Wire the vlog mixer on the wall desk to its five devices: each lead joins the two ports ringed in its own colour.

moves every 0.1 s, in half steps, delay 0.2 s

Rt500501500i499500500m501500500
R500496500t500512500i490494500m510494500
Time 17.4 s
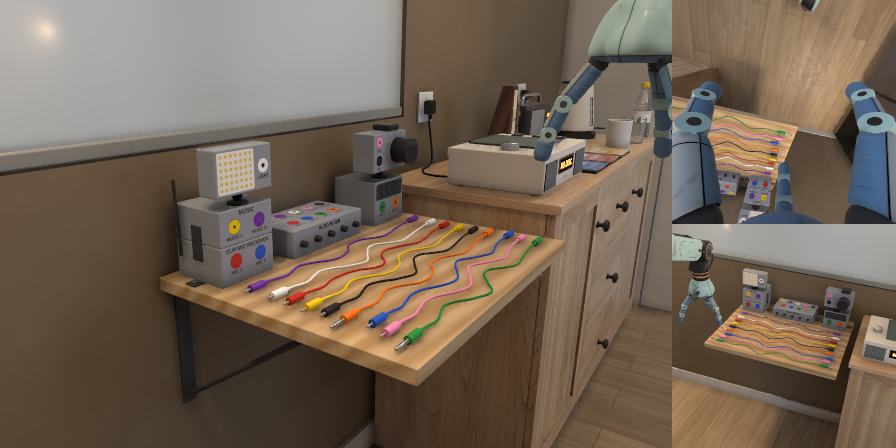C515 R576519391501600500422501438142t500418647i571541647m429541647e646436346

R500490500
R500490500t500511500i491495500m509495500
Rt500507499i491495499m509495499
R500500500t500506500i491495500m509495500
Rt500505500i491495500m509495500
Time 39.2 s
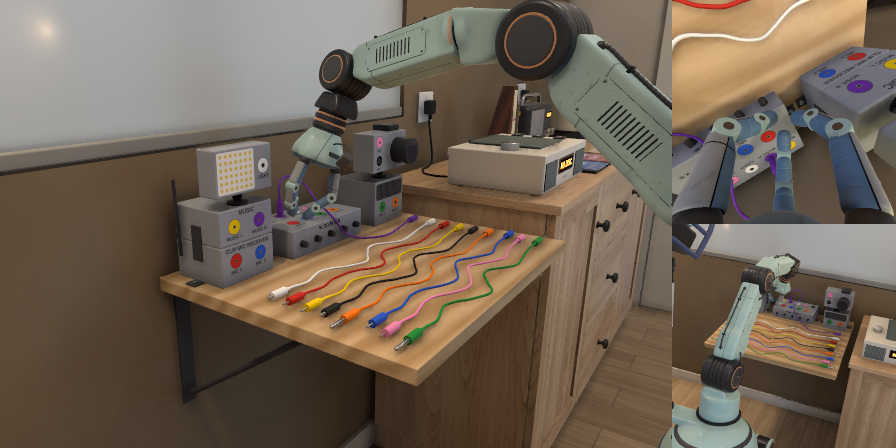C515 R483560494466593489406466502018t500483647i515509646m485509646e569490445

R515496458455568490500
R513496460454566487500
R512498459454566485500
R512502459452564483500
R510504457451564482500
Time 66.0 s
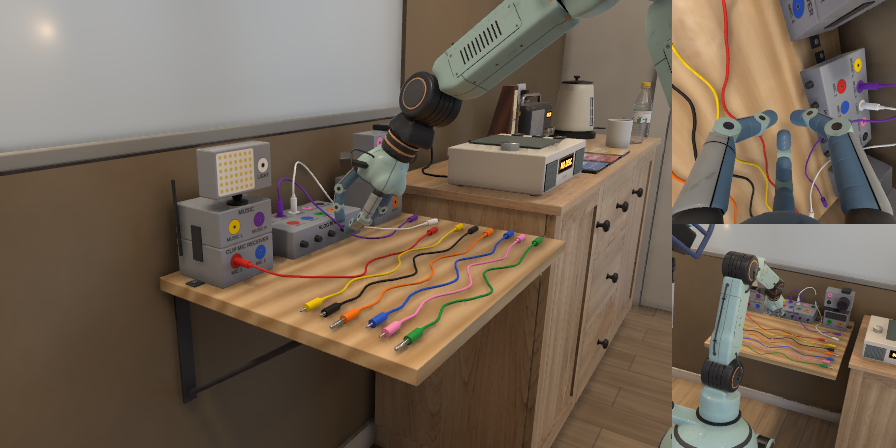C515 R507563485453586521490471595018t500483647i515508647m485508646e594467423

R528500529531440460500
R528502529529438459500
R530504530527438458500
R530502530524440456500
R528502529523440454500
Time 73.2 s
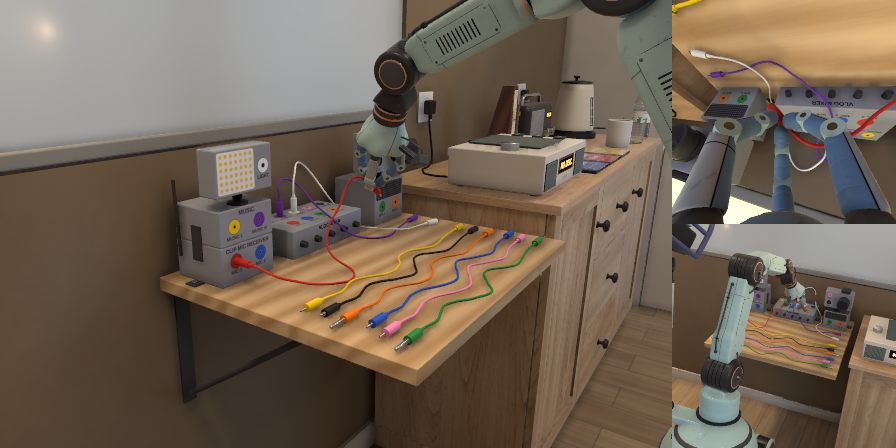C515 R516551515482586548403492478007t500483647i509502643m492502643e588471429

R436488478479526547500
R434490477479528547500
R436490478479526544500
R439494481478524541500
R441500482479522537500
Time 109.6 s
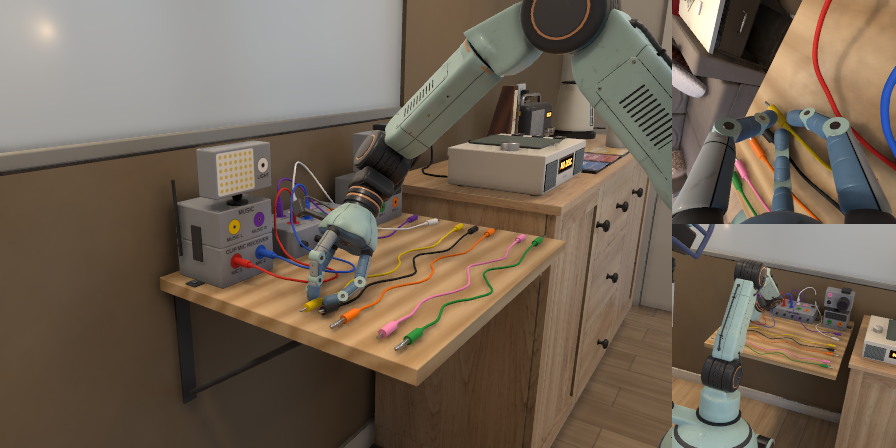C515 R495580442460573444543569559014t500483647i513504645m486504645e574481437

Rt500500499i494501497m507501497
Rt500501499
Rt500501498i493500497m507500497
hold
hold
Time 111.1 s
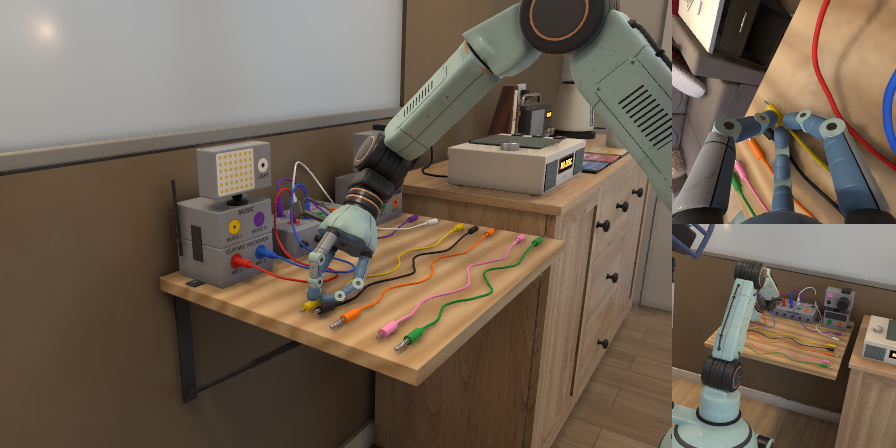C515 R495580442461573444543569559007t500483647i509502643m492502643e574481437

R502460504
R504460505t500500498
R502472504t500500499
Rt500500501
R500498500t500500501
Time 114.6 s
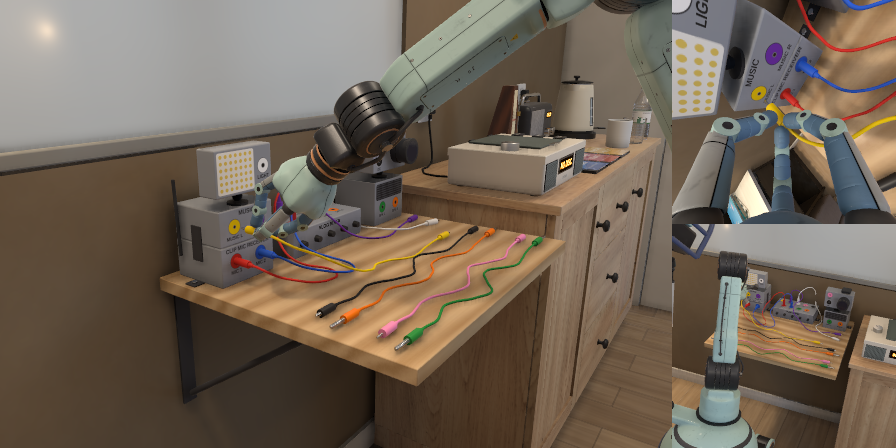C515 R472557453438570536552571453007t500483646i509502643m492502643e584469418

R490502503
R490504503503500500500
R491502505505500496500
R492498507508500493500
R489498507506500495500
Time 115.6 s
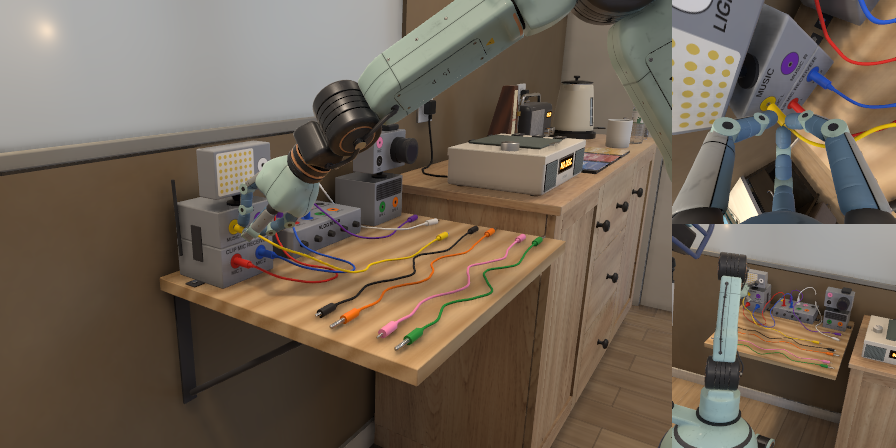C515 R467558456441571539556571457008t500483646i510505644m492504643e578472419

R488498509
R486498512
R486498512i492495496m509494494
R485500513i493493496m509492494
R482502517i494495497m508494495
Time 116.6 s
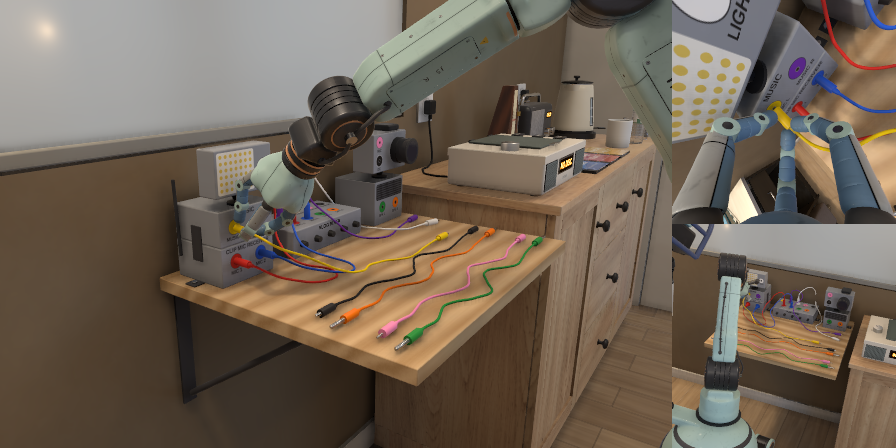C515 R465557458442571539557570457015t500483646i509513644m492511643e577473419

hold
hold
R483504515i496493499
R485502516
hold
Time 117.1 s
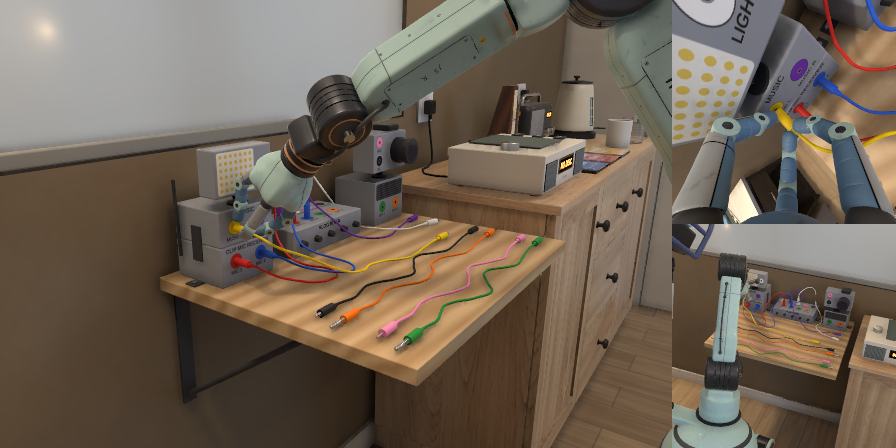C515 R465556458442571539557570457018t500483646i509515643m491513643e576473419

hold
R486506515
R485508513
hold
R484506511
R485504513
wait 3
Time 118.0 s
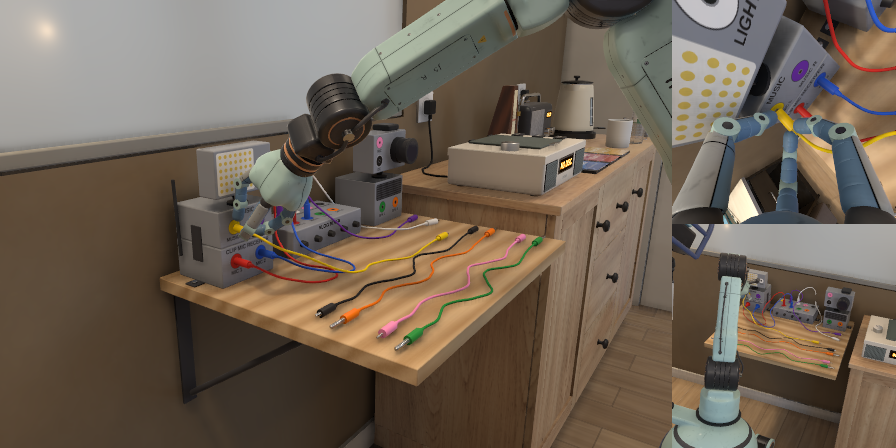C515 R465556458442571539557570457019t500483646i509516644m491515643e577473419

hold
R483504515
R482502517
hold
R485504516
R485506516
R485508516
R483510515
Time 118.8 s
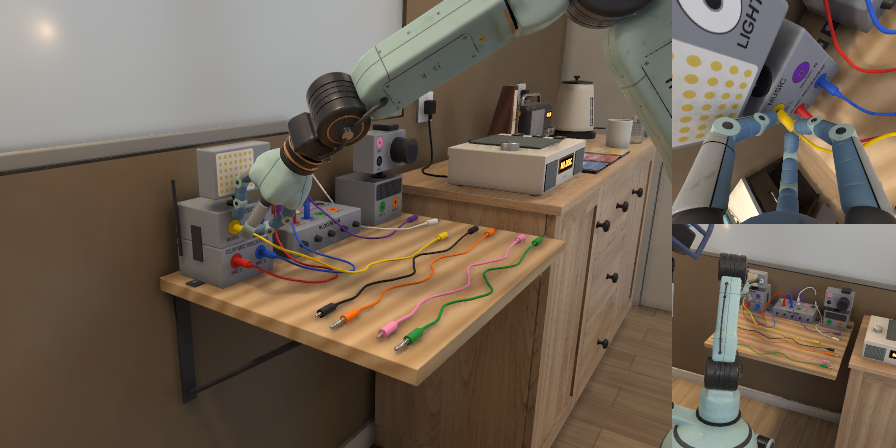C515 R464556459442571539557570457021t500483646i509518644m491516643e577473420

R482510514
R480508513
R480506513
hold
R482504514
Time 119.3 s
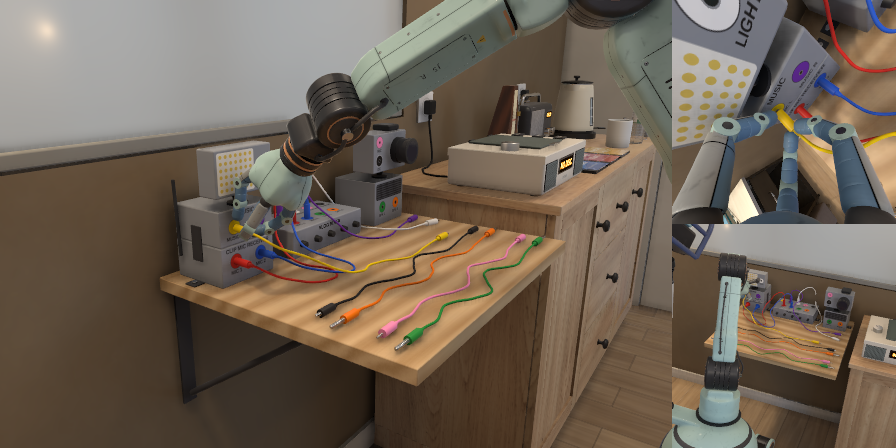C515 R464556459442571539557570457020t500483646i509517644m491515643e576474420

hold
R483506515
hold
R483506515
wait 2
R482504517
R482500517
R484502518
R484506518
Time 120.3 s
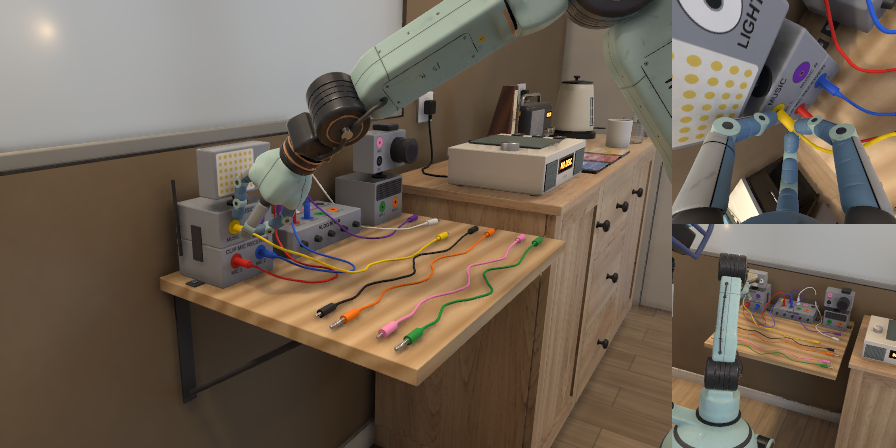C515 R464556459442571539557570457021t500483646i509518644m491516643e576474420

R488510516
R486512515
R485512513
R484512511
R483510509
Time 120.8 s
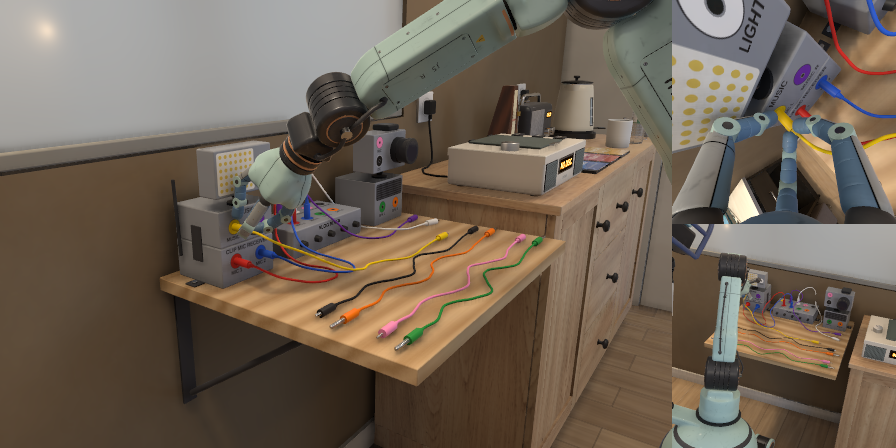C515 R464556459441571539557570457018t500483646i509515644m491514643e576474420

R480508510
R481504511
hold
R485506513
hold
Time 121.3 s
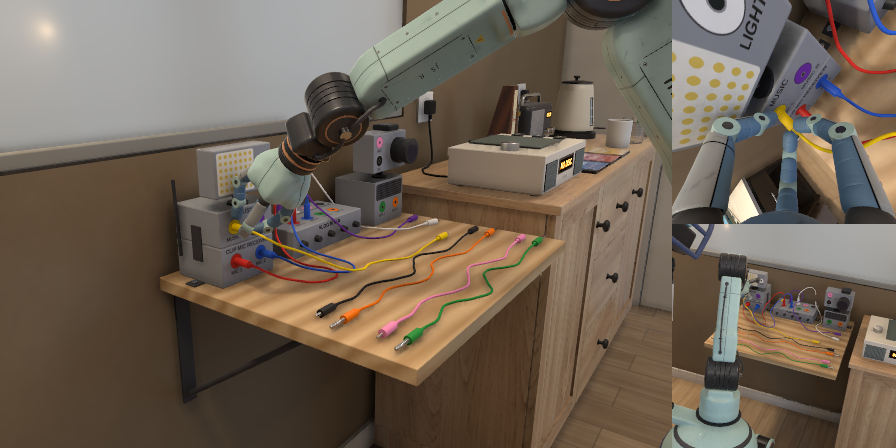C515 R464556459442571539557570457019t500483646i510516644m492514643e576474420

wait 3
R492504507t500503499i504492501m494494502
R500500500500500500500t500505498i501491500m497492501
R515492491500498500500t500505498
R531482486503496500500i498494499m501496500
R556480493511488496500t500503499i497497498m502498499
R569484505522476492500i497497498m503498499
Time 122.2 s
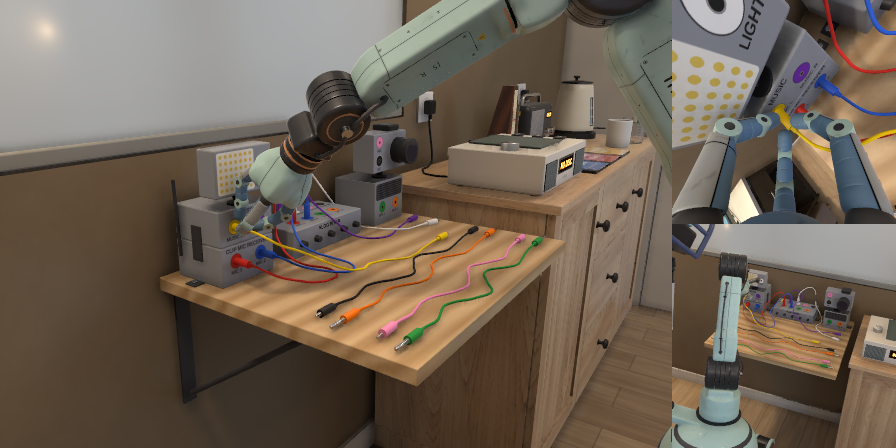C515 R465555458442571539557570457012t500487645i512509644m488508644e578472419

R564492519534462486500t500495502i504502503m497502503
R553500526546450480500
R542504530550444478500
R540504531550444478500m498501501
R540504531551444476500
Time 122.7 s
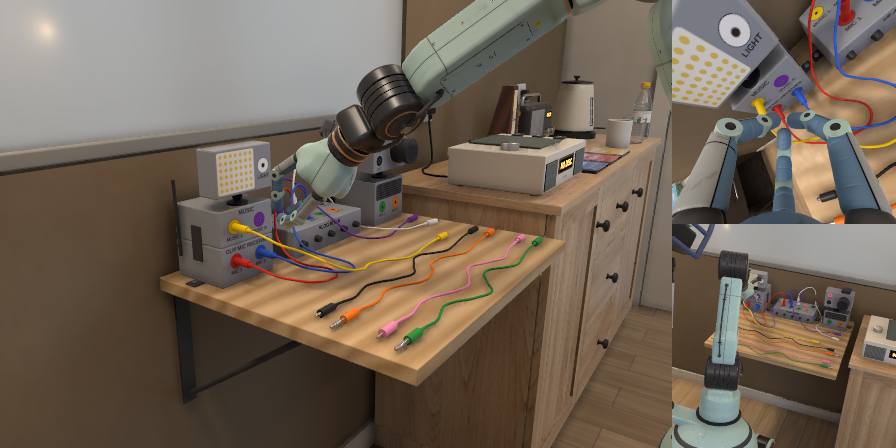C515 R481552460438567540571570494013t500485646i512507645m487507646e592466417

R539506528550444475500
R540506531548444474500
R540506531546444473500
R540506531548444471500
R538508529546444470500
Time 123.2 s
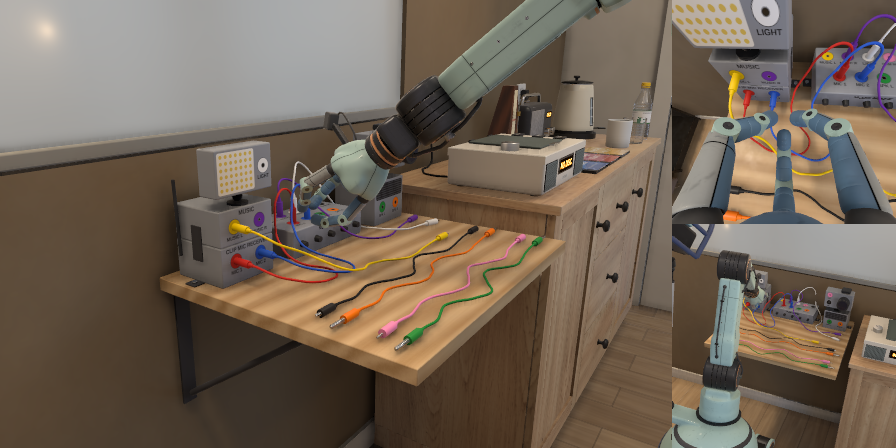C515 R492553468432565535569539561017t500483646i514508647m486508647e599464416

R537508531544444469500
R537506531542444469500
R537506531541444466500
R535508530540444465500
R535508530538444464500
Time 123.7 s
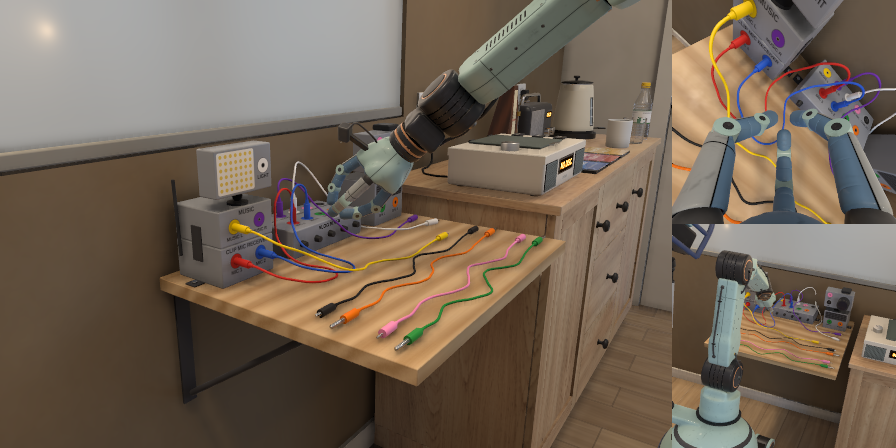C515 R502555476434570527527489596017t500483646i514508647m486508647e601463416

R535508530538442461500
R534508528536442460500
R532508527535442459500
R532508527532442459500
R533510526530442458500
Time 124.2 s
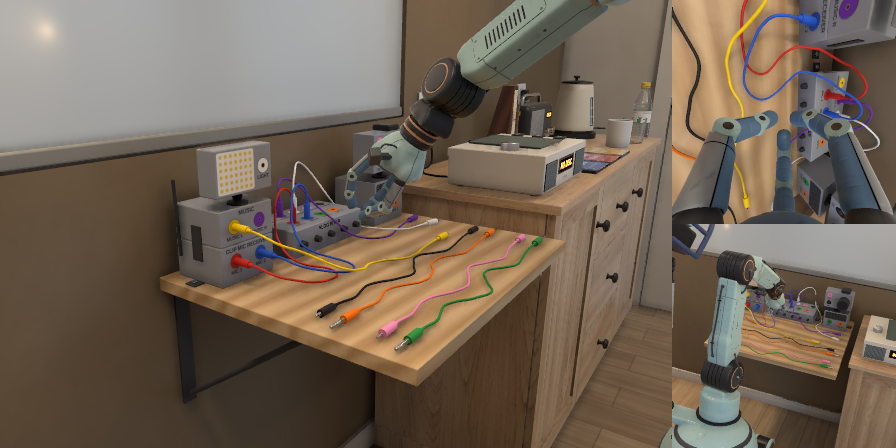C515 R512557484448583522465456583017t500483646i514508647m486508647e600464418

R533510526529444456500
R530510526527444455500
R529510525525444451500
R530512523524444450500
R530510523520444447500
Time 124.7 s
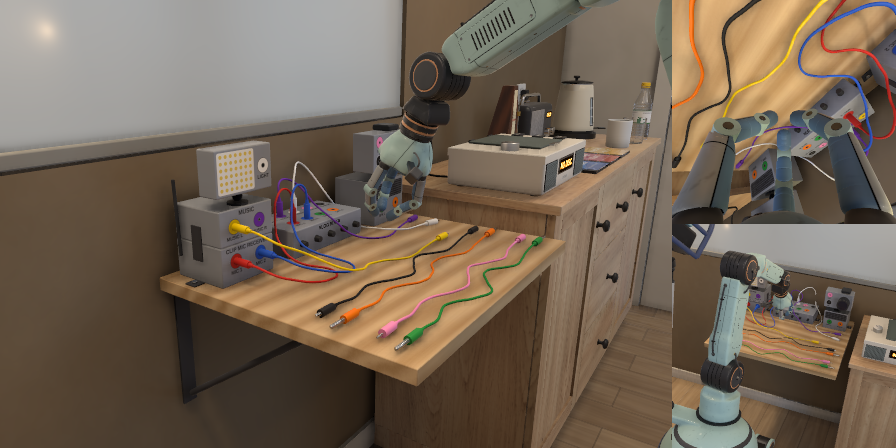C515 R522559491469592524417461541017t500483646i514508647m486508647e596465421

R530512523519444446500
R527512524517446445500
R528514522516448444500
R528514522514450443500
R528514522512452441500
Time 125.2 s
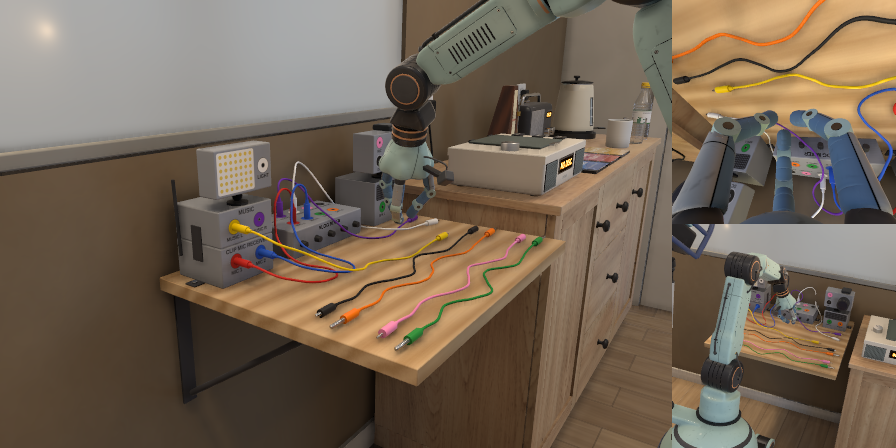C515 R532563499503593535403510480017t500483646i514508647m486508647e590469426

R528514522510458442500
R530516523507462445500
R529520525505472454500
R529522525503482464500
R521520522500492477500
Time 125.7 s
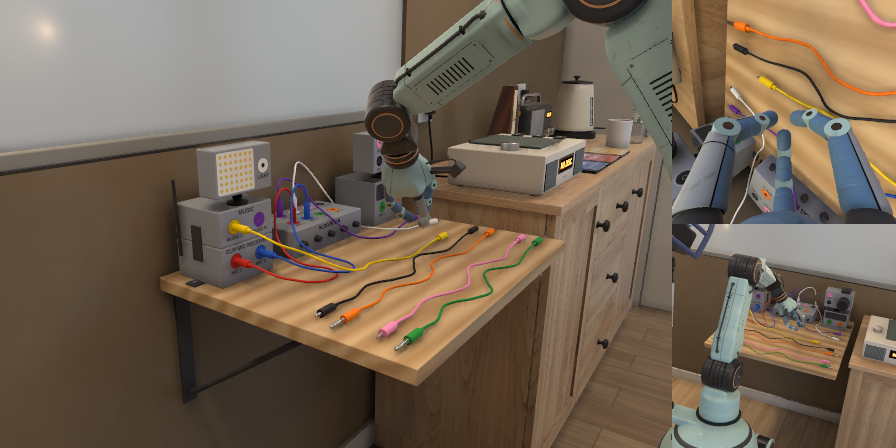C515 R540566506532579552439559447017t500483646i514508647m486508647e582474430

R515516517500500490500
R508512509501502496500
R505506504
hold
hold
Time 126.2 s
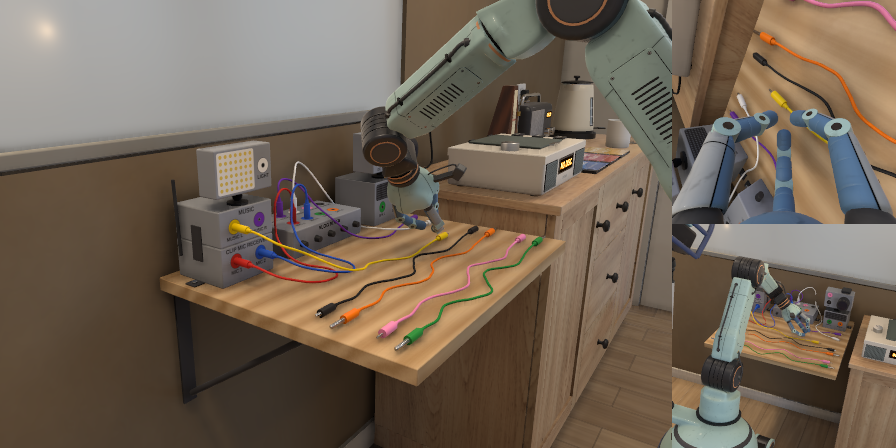C515 R546570511542572555456570443017t500483646i514508647m486508647e577478434

hold
R507508511
R515516519
R522520524500500503500
R522524524
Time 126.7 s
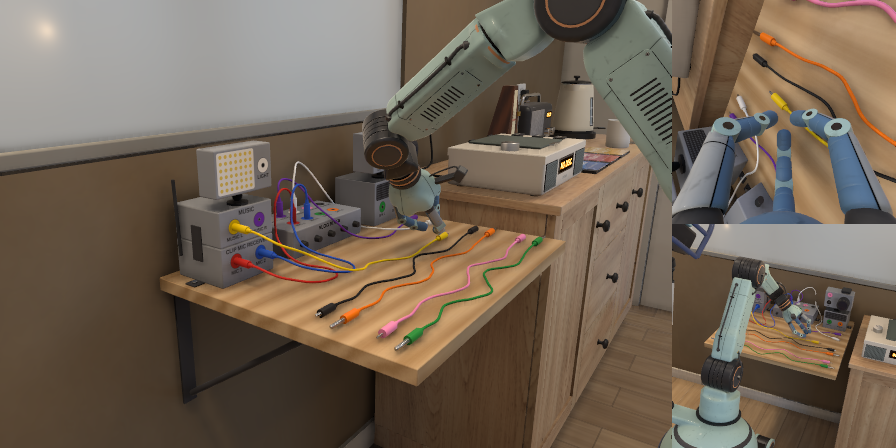C515 R547571512542572555456570443017t500483646i514508647m486508647e577478434

R515526519
R509526515498502499500
R504522508497502498500
R502518504
hold
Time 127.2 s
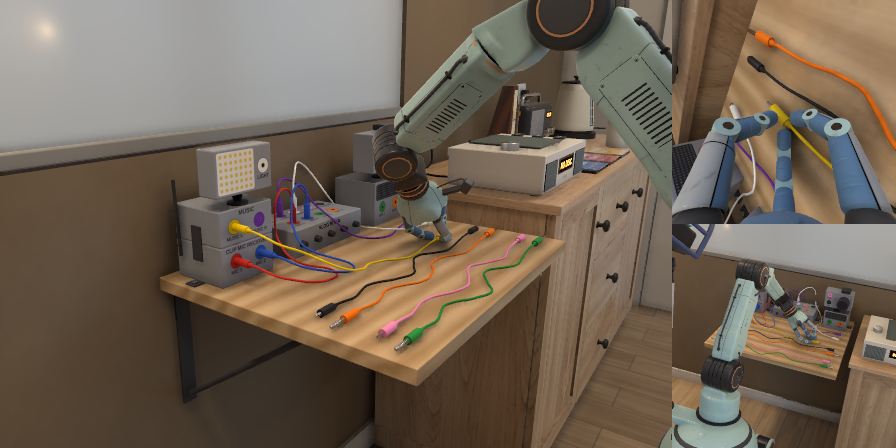C515 R551578518543572554455569443017t500483646i514508647m486508647e576480438

R502508501i501503501m499503501
Ri501504501
Ri502505502m498505502
Ri491498499m508498499
Ri487495493m513495493
hold
Ri493499495m507499495
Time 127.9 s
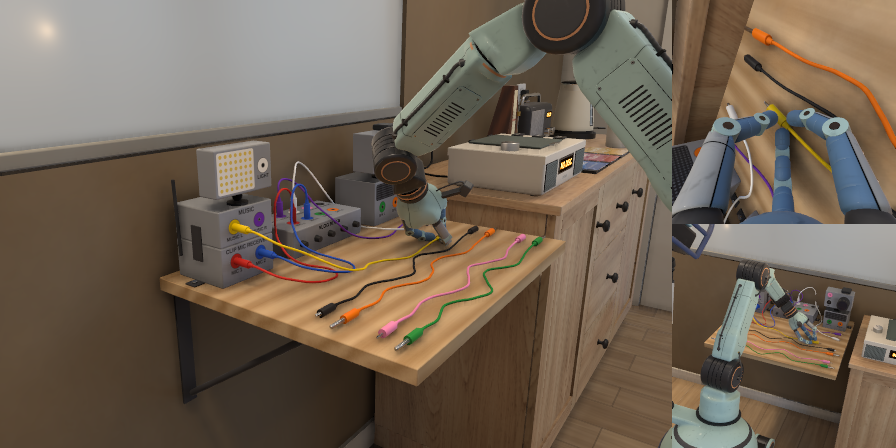C515 R551579518543572554456569443011t500483646i511504645m489504645e576481439

Ri494501497m506501497
Rt500499501
hold
hold
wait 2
R500490497
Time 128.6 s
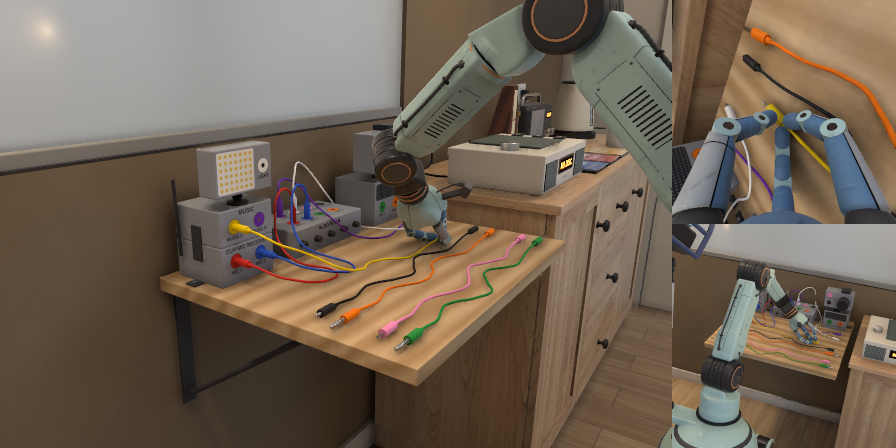C515 R552580518543572554456569443008t500482647i509503643m491503643e575482439

R498480496
R497470498t500501499
R495464496m508498495
R496462495m509497494
R496462495m510497494
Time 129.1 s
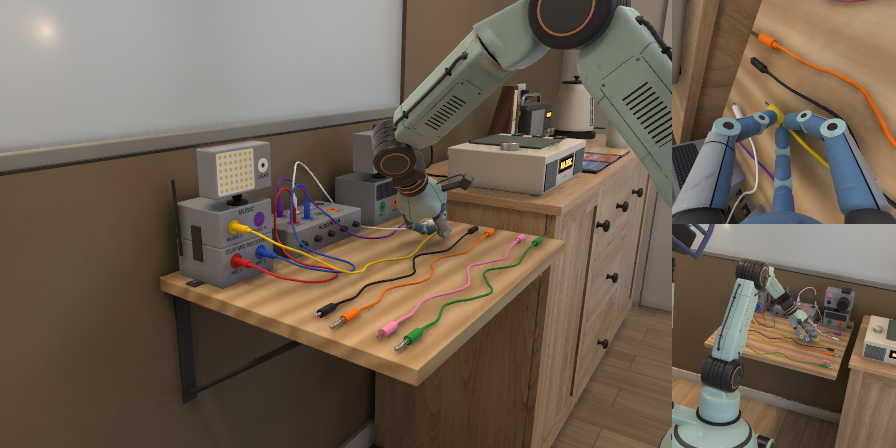C515 R551576518543572554456569443008t500482647i509503643m491503643e577480438

R497478498
Rm509498496
hold
hold
hold
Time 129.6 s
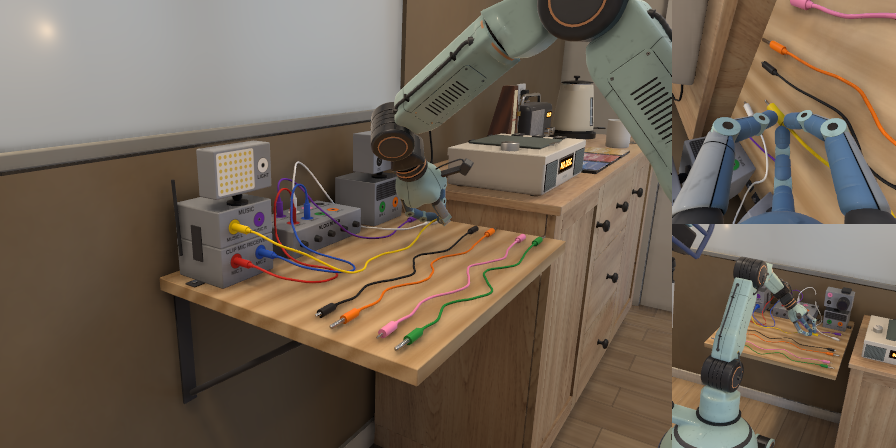C515 R550569517543572554456569443007t500483646i509503643m492502642e579478435

R496474499504500505500
R488450499507502513500
R475440496509506527500
R460440499508512539500
R452444500507516546500
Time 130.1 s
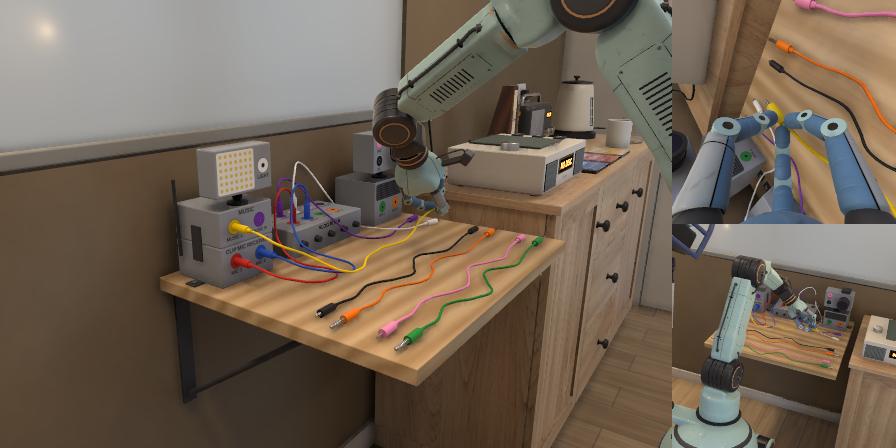C515 R548562516538573556450567446007t500483646i510503643m493502642e581475433

R444450500506518551500
R441454498505518552500
R438454498502518552500
R434458497500518553500
R431460497500518553500
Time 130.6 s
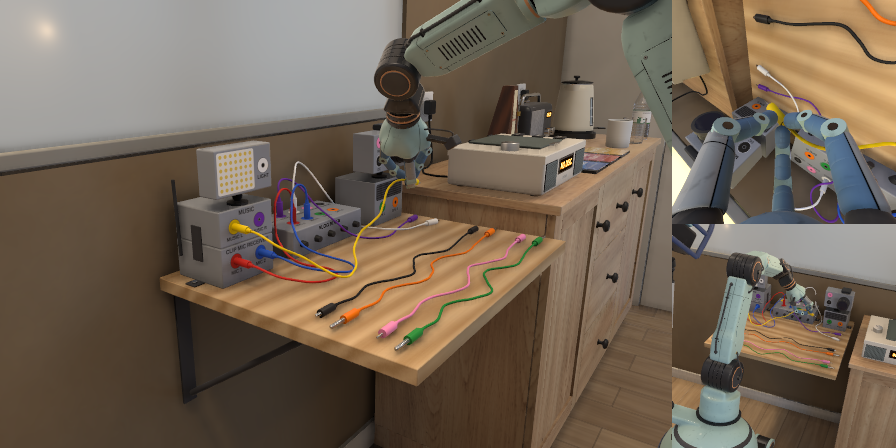C515 R533548516511581557417539460007t500483646i510503643m493502642e588470428

R428462495497518553500
R425464495492518552500
R424468494491518551500
R418474492488518551500
R415478490485518552500
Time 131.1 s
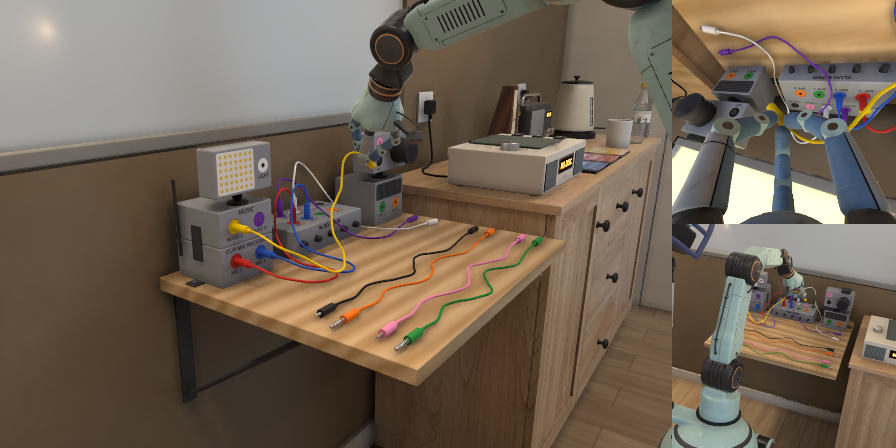C515 R512538515480581555403492477007t500483646i510503643m493502642e590469426

R410484489484518551500
R409494487480518548500
R405502485478516548500
R405516485475518546500
R411530484473518542500
